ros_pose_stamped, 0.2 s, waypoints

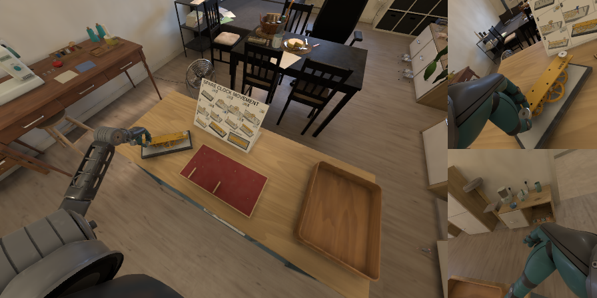R 255 -553 293, 78 25 -57, 9 -95 -29, 96, tips 15 -12 123, 21 106 124, 4 106 125, -13 107 122. L 333 639 119, 0 -1 -100, -89 -46 0, 18, tips 16 -28 124, 25 -61 126, 7 -62 125, -10 -43 55. Base. Head 36 59. Camera 215 40 787, 42 31 -85, 59 -81 0
right_pose: {position: {x: 0.2547, y: -0.5534, z: 0.2927}, orientation: {x: -0.887, y: 0.022, z: -0.437, w: 0.151}}
right_gripper: {position: 0.0960}
right_thumb: {thumb_x: 0.0149, thumb_y: -0.0120, thumb_z: 0.1231}
right_index: {index_x: 0.0211, index_y: 0.1056, index_z: 0.1242}
right_middle: {middle_x: 0.0039, middle_y: 0.1063, middle_z: 0.1253}
right_ring: {ring_x: -0.0126, ring_y: 0.1067, ring_z: 0.1216}
left_pose: {position: {x: 0.3329, y: 0.6388, z: 0.1187}, orientation: {x: 0.853, y: -0.522, z: 0.006, w: 0.005}}
left_gripper: {position: 0.0181}
left_thumb: {thumb_x: 0.0156, thumb_y: -0.0284, thumb_z: 0.1243}
left_index: {index_x: 0.0246, index_y: -0.0613, index_z: 0.1259}
left_middle: {middle_x: 0.0065, middle_y: -0.0617, middle_z: 0.1250}
left_ring: {ring_x: -0.0099, ring_y: -0.0429, ring_z: 0.0555}
base: {forward: 0.0000, left: 0.0000, turn_left: 0.000}
head: {pan: 0.629, tilt: 1.024}

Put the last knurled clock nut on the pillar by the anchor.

right_pose: {position: {x: 0.2545, y: -0.5531, z: 0.2926}, orientation: {x: -0.887, y: 0.022, z: -0.437, w: 0.151}}
left_pose: {position: {x: 0.3270, y: 0.7013, z: 0.1127}, orientation: {x: 0.906, y: -0.424, z: 0.003, w: 0.001}}
left_gripper: {position: 0.0042}
left_thumb: {thumb_x: 0.0175, thumb_y: -0.0429, thumb_z: 0.1202}
left_index: {index_x: 0.0231, index_y: -0.0533, index_z: 0.1239}
left_middle: {middle_x: 0.0063, middle_y: -0.0560, middle_z: 0.1228}
left_ring: {ring_x: -0.0098, ring_y: -0.0423, ring_z: 0.0560}
head: {pan: 0.628, tilt: 1.024}
